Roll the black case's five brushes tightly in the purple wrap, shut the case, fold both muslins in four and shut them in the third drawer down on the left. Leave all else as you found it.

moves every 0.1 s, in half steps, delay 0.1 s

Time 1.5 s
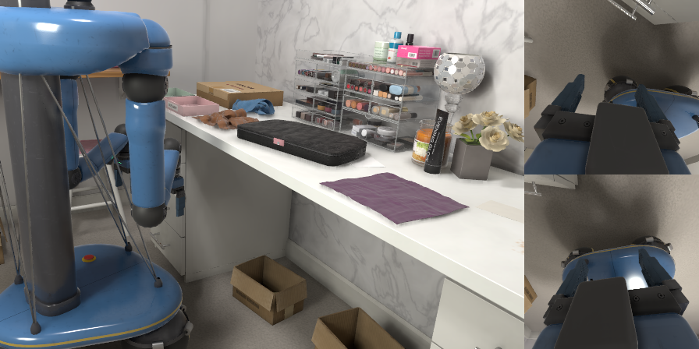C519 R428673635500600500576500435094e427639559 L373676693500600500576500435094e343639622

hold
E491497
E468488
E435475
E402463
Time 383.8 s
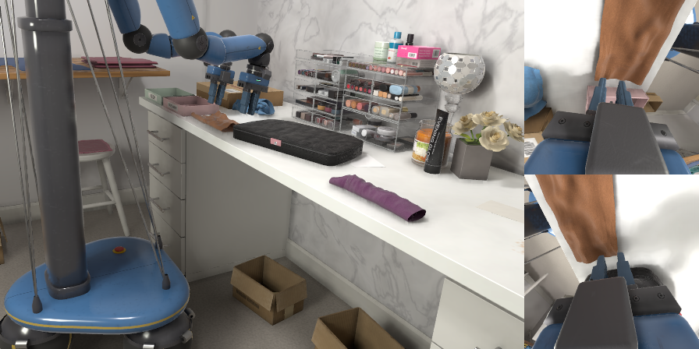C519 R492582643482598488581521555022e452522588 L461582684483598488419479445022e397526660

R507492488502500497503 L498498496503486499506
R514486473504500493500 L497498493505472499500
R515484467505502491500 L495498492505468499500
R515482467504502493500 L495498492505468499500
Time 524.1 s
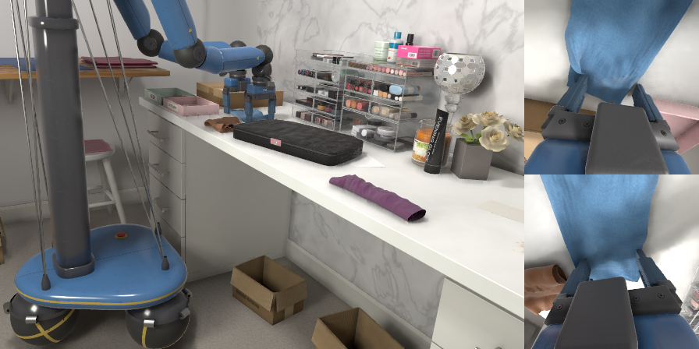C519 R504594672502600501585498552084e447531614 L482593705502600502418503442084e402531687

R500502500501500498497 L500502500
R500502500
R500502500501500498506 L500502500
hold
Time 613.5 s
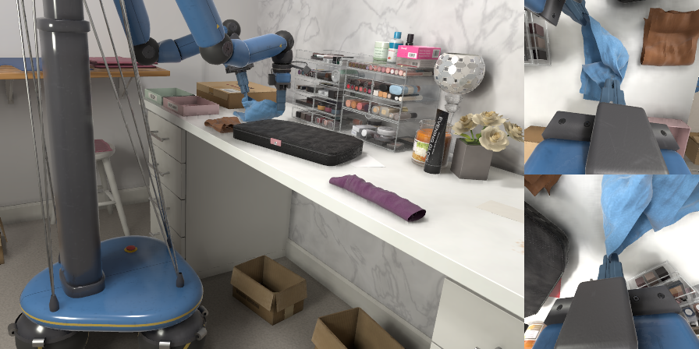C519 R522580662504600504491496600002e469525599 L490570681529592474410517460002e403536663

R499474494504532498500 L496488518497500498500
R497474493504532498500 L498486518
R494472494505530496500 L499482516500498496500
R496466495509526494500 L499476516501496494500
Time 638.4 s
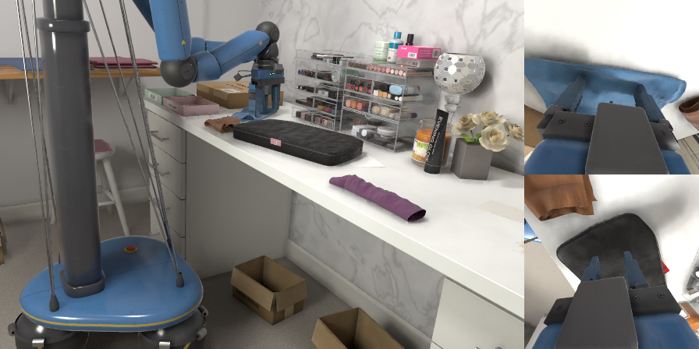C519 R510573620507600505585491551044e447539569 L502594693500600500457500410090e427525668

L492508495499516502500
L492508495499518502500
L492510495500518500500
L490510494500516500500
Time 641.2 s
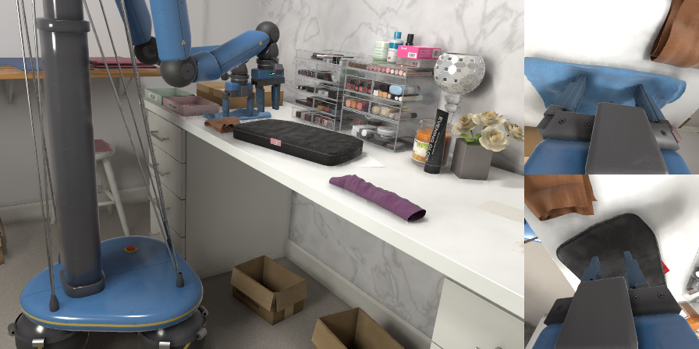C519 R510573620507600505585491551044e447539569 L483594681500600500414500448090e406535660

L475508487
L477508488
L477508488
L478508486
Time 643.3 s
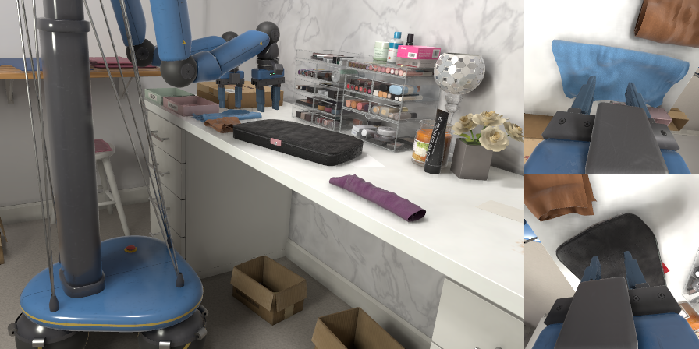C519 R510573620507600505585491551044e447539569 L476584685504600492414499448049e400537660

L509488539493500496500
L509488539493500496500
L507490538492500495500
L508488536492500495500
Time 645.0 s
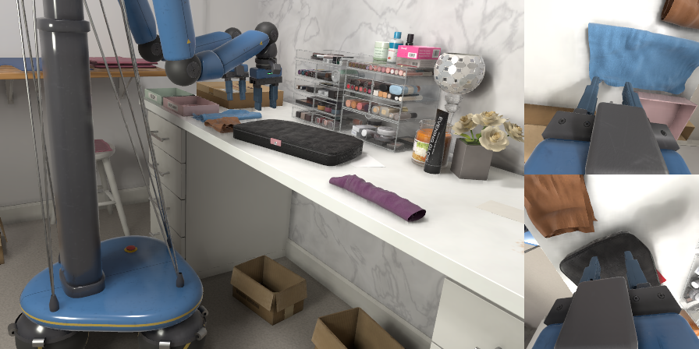C519 R507574630505600506585493552047e450538573 L481581700511597480414499448045e407534669

R489500547 L506504499498498499500
R489500547505500503500 L506504499
R489500547504500505500 L507504500
R489500547504500505500 L508504498
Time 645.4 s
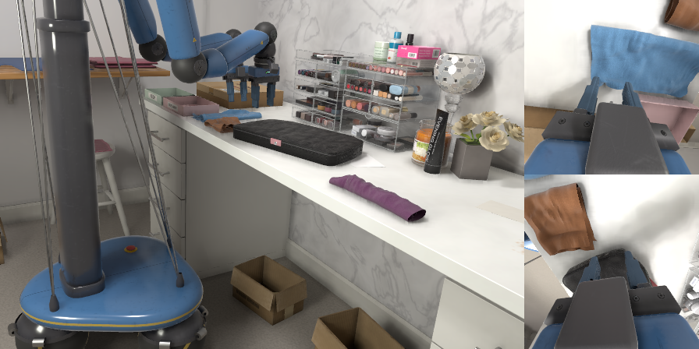C519 R505574640502600509585494552047e453537578 L482582700512597480415500448045e408533670

R489500547 L508504498501500498500
R489500547503498502500 L507504500
R489500547504498505500 L506504499
R487500546504500505500 L507504500
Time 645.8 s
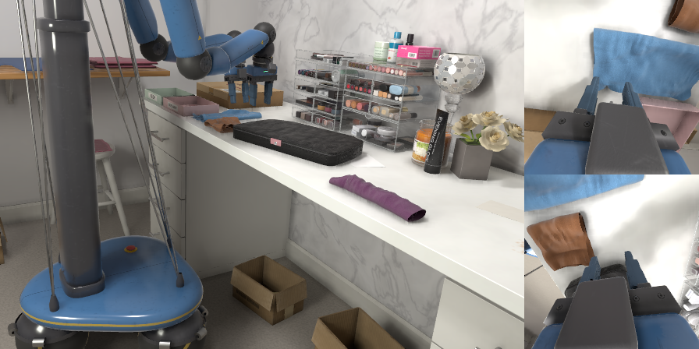C519 R503574651499599511585495552047e455535584 L484583699513597480415500448045e409533670

R490500546504500505500 L507506500
R489502547 L506504499
R492510547505500503500 L504502498
R492518547506500506500 L501500498498500499500
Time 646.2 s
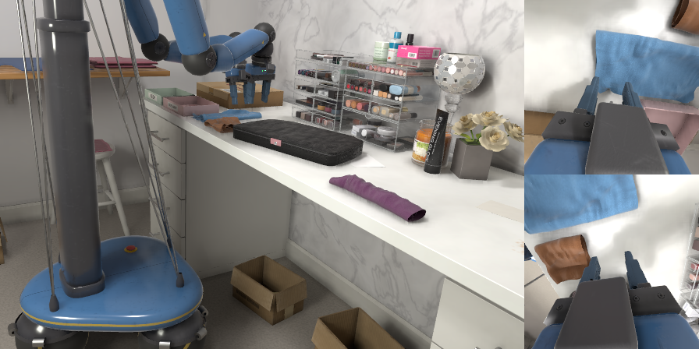C519 R500575662496599513585497552047e458532590 L486584699513597480415500448045e410533670

R494520548504500505500
R495520549504500505500
R494520548506500506500
R494520548506500506500
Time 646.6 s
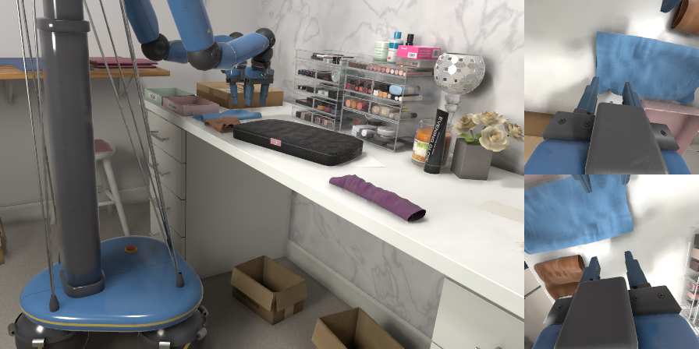C519 R499579673492598516585499552047e461529596 L486584699513597479415500448045e410533670

R494520548505500503500
R494518543505500503500 L500502500
R496520526 L500510500
R499520509 L500516500
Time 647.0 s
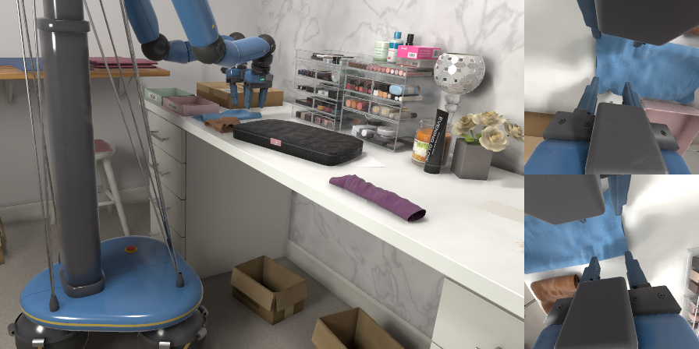C519 R498584683488597520585500552047e463525603 L486584699513597479415500448045e410533670

R500520500 L500520500
R501520498 L498520499
R500520500 L498520499
R500520500 L500520500
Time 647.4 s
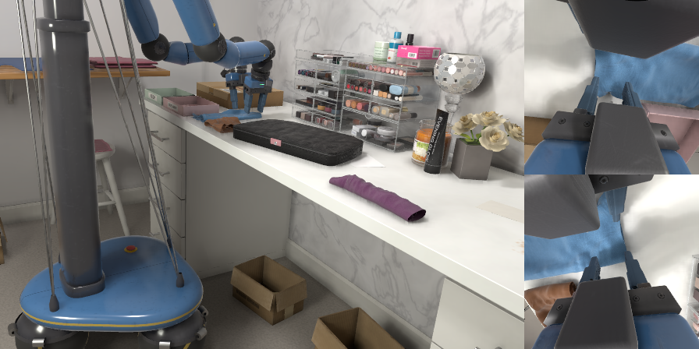C519 R497589684488597520585500552047e464524604 L486589699513597479415500448045e410533670

R500514500 L500516500
R500508500 L500508500
R500506500500500500497 L500506500
R498506499500498500508 L500506500
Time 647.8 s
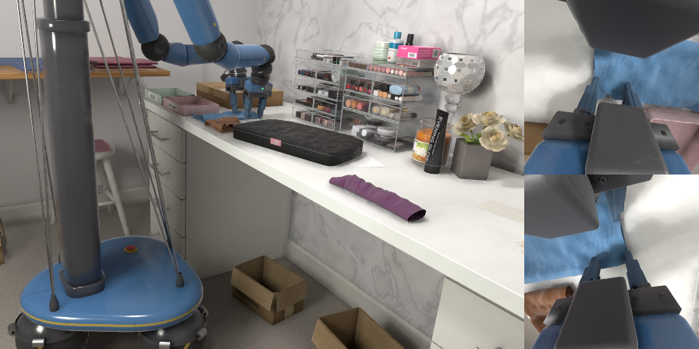C519 R498592684488597520585500552047e464524604 L486592699513597479415500448045e410533670

hold
hold
hold
hold
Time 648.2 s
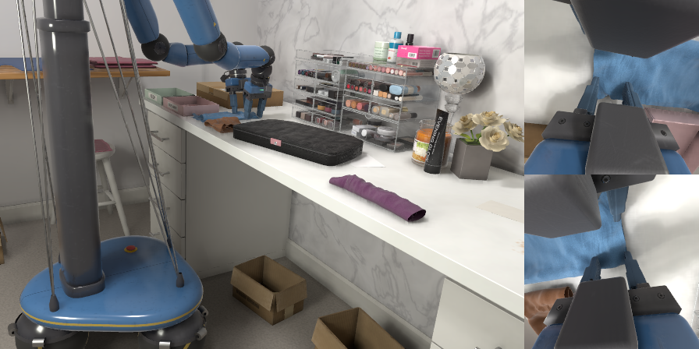C519 R497593684488597520585500553045e464524605 L486593699513597479415500448045e410533670

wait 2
R500502500 L500502500
R500504500 L500504500
L501504498
R499502502 L501506498
R499504502
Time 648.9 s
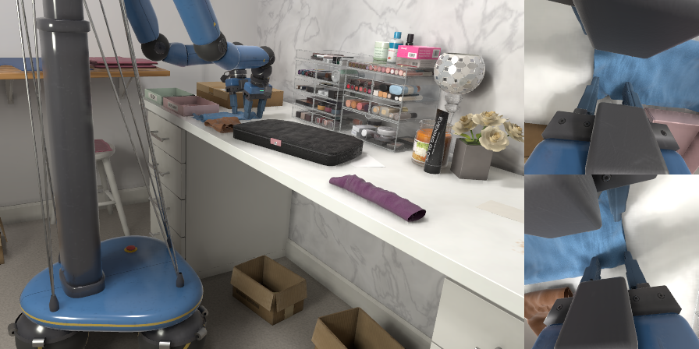C519 R497593684488597520585500553045e464524605 L486593699513597479415500448045e410533670

R501506503
hold
R500508500 L498508499
hold
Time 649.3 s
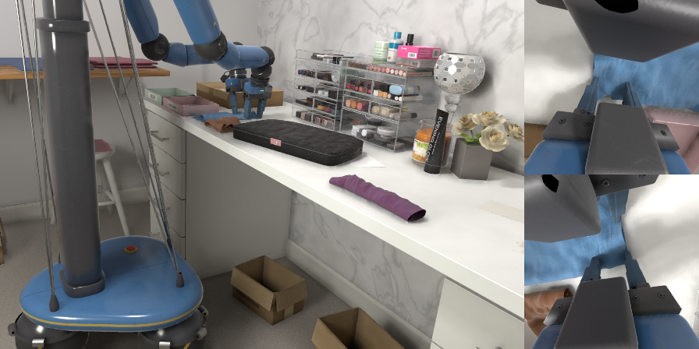C519 R497594685488597520585500553045e464523605 L486593699513597480415501448045e410533670

hold
R500508500500502500497 L501508498500500500497
hold
R498508499500500500500
hold
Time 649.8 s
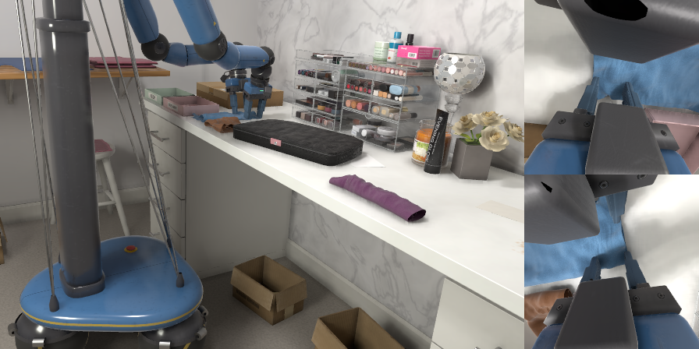C519 R497594685488597520585500552043e464523605 L486593699513597480415501448044e410533670

hold
R500510500
R500510500500500500497 L500508500500500500497
hold
R501508498500500500497 L500508500500500500497
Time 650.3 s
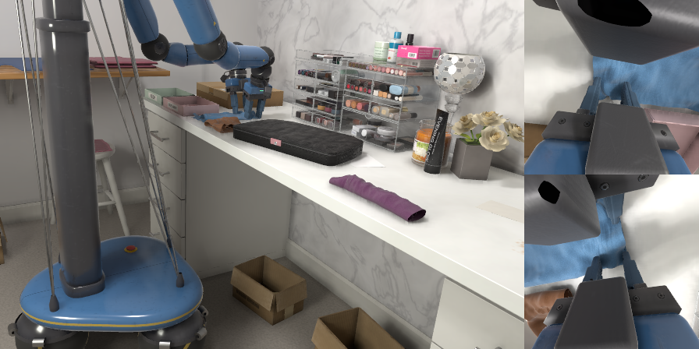C519 R497594685488597520585500552039e464523605 L486593699513597480415501448039e410533670

hold
R500510500
hold
R498510499500500500497 L500508500499500502497
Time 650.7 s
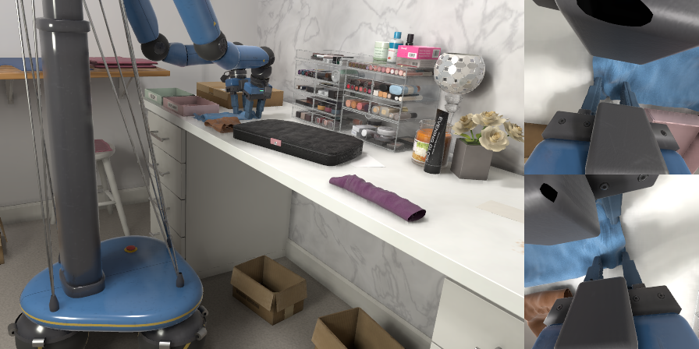C519 R497594685488597521585500552037e464523605 L486593699513597480415501448037e410533670

hold
R501510498
hold
R500510500500500500497 L500510500500500500497
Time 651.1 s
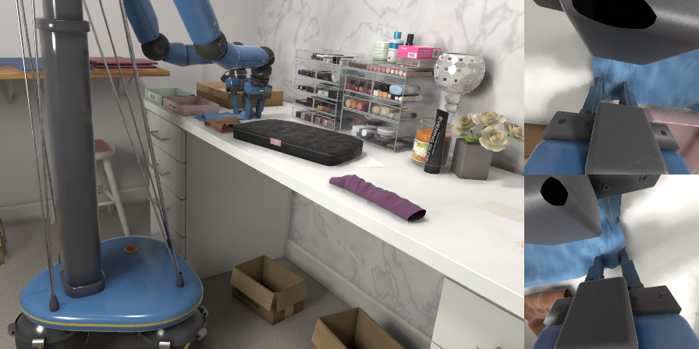C519 R497594685488597521585500553034e464523605 L486593699513597480415500448034e410533670

hold
R499510497499500502497 L498510499500500500497
hold
L498508499
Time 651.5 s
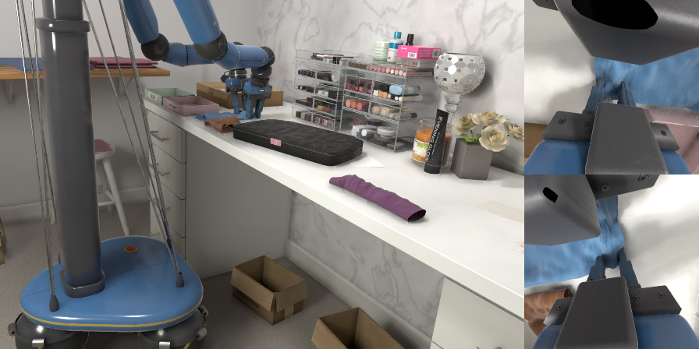C519 R497594685487597521585500553028e464523605 L486593699513597480415501447029e410533670

hold
R500512500500500500497 L500510500499500502497
hold
R499510497
hold
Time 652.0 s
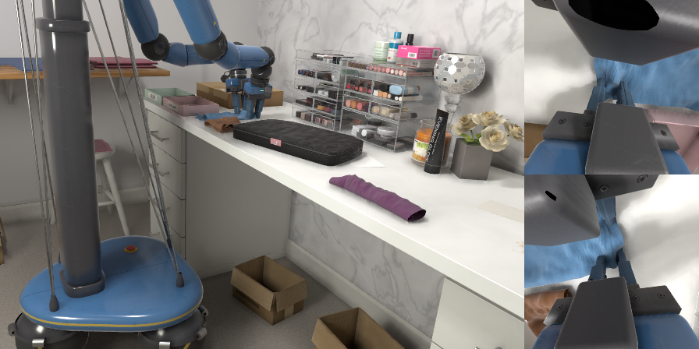C519 R497594685488597521585500552026e464523605 L486593699513597480415501447026e410533670

R499510497498500499497 L498510499498500499497
R498512499
R498512499499500502497 L498508499499500502497
hold
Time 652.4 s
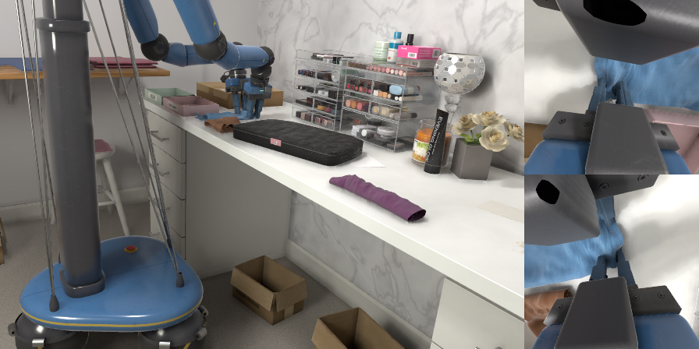C519 R497594685488597521585499552023e464523605 L486593699514597480415501447023e410533670

R501510498500500500497 L500510500500500500497
hold
hold
hold
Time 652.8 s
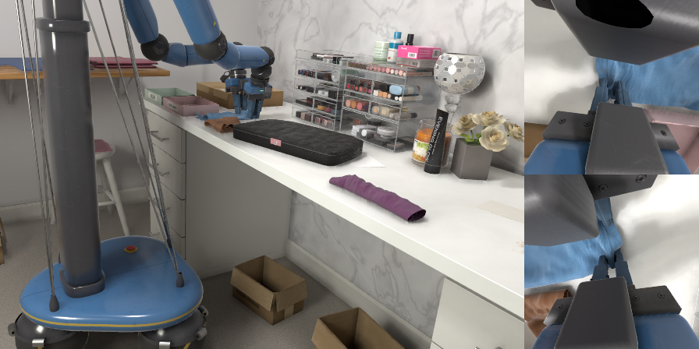C519 R497594685488597521585499553018e464523605 L486593699514597480415501447018e410533670

R499512497499500502497 L500508500499500502497
hold
R499510497497500501497 L500510500499500502497
hold
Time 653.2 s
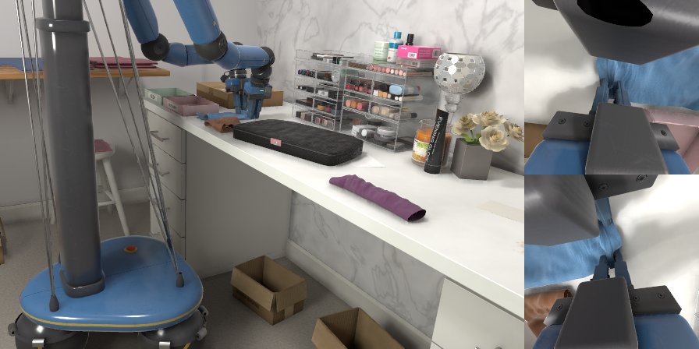C519 R497594685487597521585500552015e464523605 L486593699513597480415501447016e410533670

R499512497500500500497 L498510499500502500497
L498508499
R499510497 L498508499499500502497
hold
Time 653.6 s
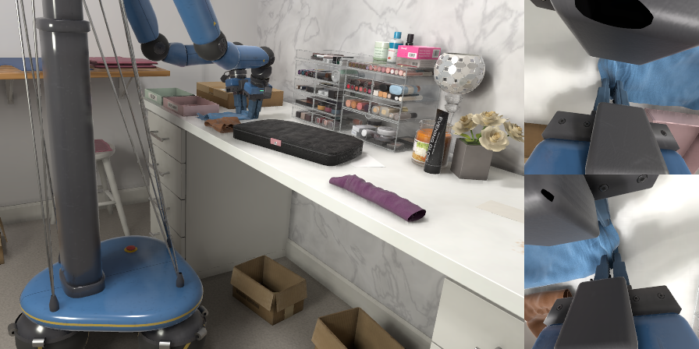C519 R497594685488597521585499552011e464523605 L486593699514597480415501448012e410533670

R499510497499500502497 L498510499
hold
R498510496497500501497 L498510499500500500497
hold
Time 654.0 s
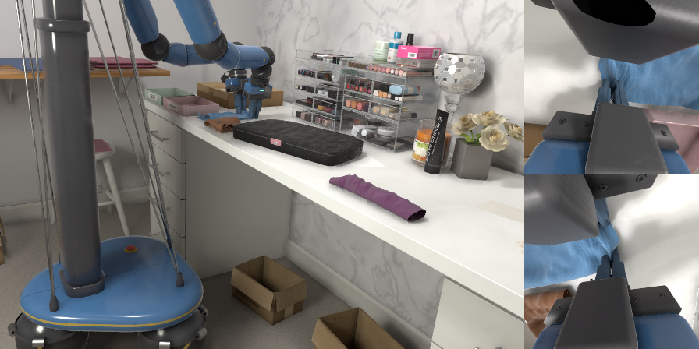C519 R497594685488597521585499552008e464523605 L486593699513597480415501448010e410533670

R498512499
L498508499
R498510496
R499510497499500502506
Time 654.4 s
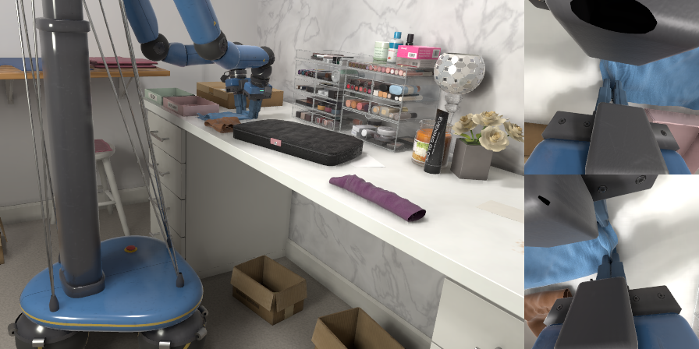C519 R497594685488597521585500552006e464523606 L486593699514597480415501448009e410533670

L498510499
hold
hold
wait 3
R498500496 L497500501498500503500
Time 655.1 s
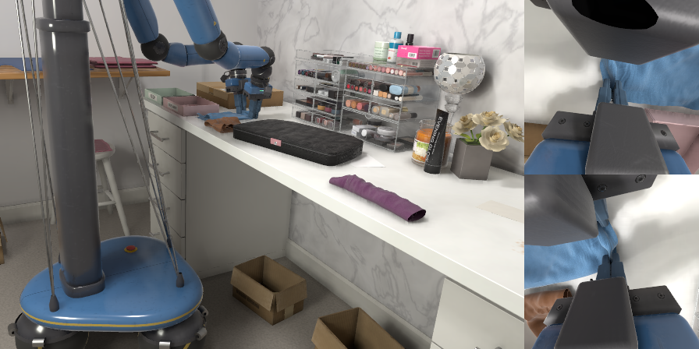C519 R497594685488597521585500552006e464523605 L486593699514597480415501448009e410533670

R497490493 L496492500
R498484496 L497484501497500501500
R498478496 L497480501
R496476495501502498500 L496478500
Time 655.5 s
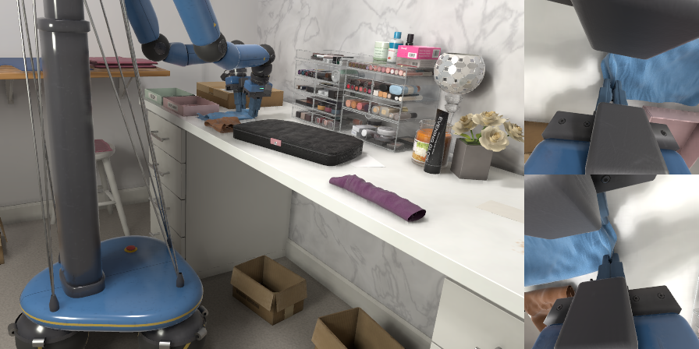C519 R497591684487597520585500552004e464524604 L486591699512597479415499448008e410533670

R494478494502502497506 L492478497501500498500
R492480495502500497500 L492480495502500497500
R492480495502500497500 L493480496503502495500
R493480496502500497500 L495480497
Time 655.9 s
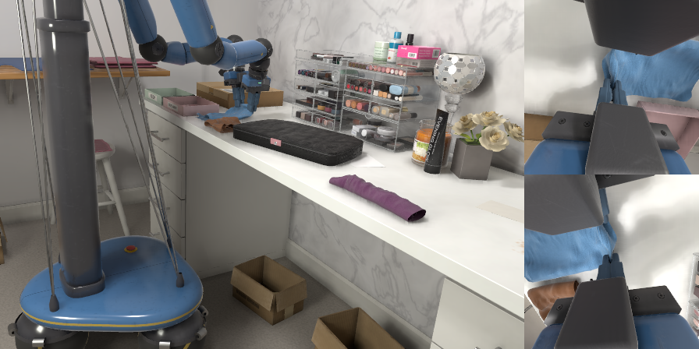C519 R496586683489597522585498552004e462526602 L484586699514597480415502448008e408534669

R492480495502500497500 L493480496502500497500
R490482494503500495500 L492482495502500497500
R488486493 L488486493502500497500
R486488491502500497500 L486488491502500497500
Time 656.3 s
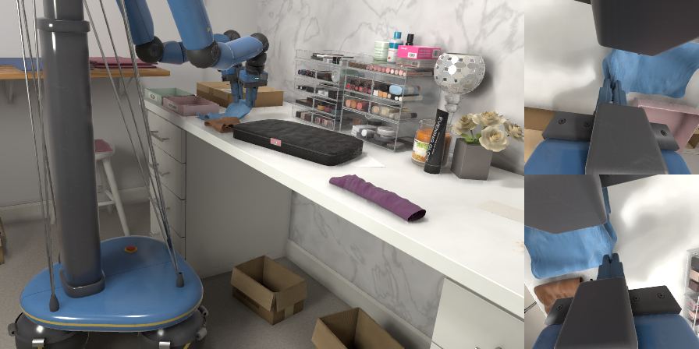C519 R494582682493597524585494552004e459528599 L483582698517597481415505448008e405535667

R486488492502500497500 L486490492502500497500
R486490491502500497500 L486490491503500495500
R488488493503500495500 L486488491
R488490493 L488488493502500497500
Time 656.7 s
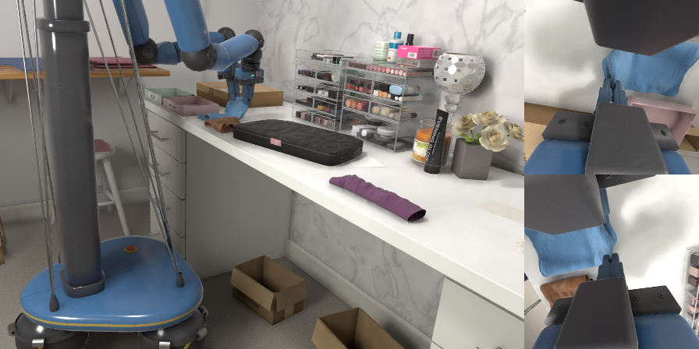C519 R491579680495597525585491552004e456531596 L479579696520597484415509448008e401536665

R486490491502500497500 L488490493502500497500
R485492490502500497500 L486492492502500497500
R485496490502500497500 L485496490502500497500
R485498490503500495500 L485498490502500497500
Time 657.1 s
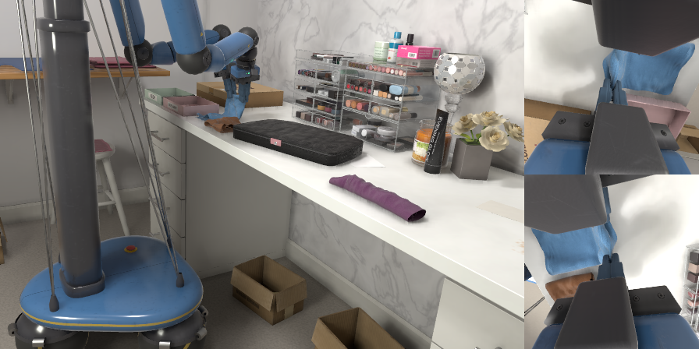C519 R488577678498596527585488551004e454532592 L477577694523596485415512448008e397537662

R485498490 L485498490502500497500
R484496492502500497500 L485498490503500495500
R483498489502500497500 L486498491503500495500
R483498489502500497500 L486498491502500497500
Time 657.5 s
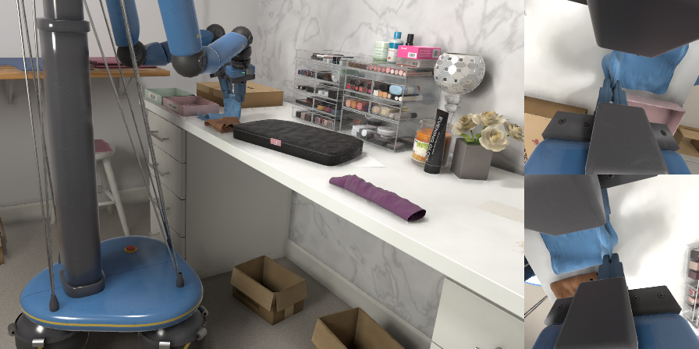C519 R484577676501596529584484551004e451534589 L473577692526596487416516449008e392538659

R485498490503500495500 L485498490502500497500
R485502490 L485502490502500497500
R485506490502500497500 L485506490502500497500
R486508491502500497500 L486506491502500497500
